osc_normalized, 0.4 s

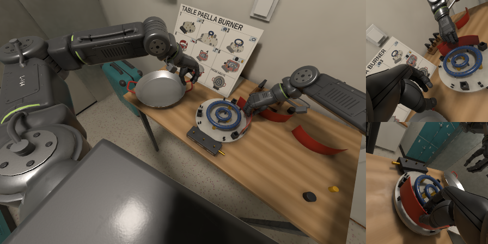R 539 -41 72, 3 2 -100, -41 91 1, 0, tips 13 32 105, 18 44 104, 4 43 104, -8 34 56, -18 33 50. L 488 218 172, 0 0 -100, -83 56 0, 20, tips 12 -23 104, 20 -55 105, 5 -55 105, -8 -34 55, -18 -33 50. Base. Head 29 58. Camera 115 35 541, 47 26 -85, 49 -87 0

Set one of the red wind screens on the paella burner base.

[0.003, 0.002, -0.032, 0.000, 0.000, 0.000, 1.00, 0.000, 0.000, 0.000, 0.000, 0.000, 0.000, 0.000, 0.000, 0.000, 0.000, 0.000, 0.000, 0.000, 0.000, 0.000, 0.000, 0.000, 0.000, 0.000, 0.000, 0.000, 0.50, 0.000, 0.000, 0.000, 0.000, 0.000, 0.000, 0.000, 0.000, 0.000, 0.000, 0.000, 0.000, 0.000, 0.000, 0.000, 0.000, 0.000, 0.000, 0.000, 0.000]
